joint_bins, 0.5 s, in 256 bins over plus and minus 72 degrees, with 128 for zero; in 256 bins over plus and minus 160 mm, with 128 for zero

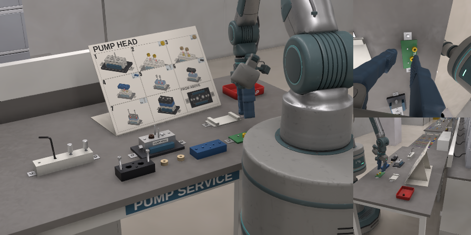R joints 5 41 115 0 38 -88, 454 -37 72, -25 2 -97, -96 11 25, 36. Torso joints 253. Base. Camera -852 577 675, 88 -26 -39, -29 -95 -3

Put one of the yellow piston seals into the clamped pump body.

127 129 132 130 124 130 102 128 128 128 128
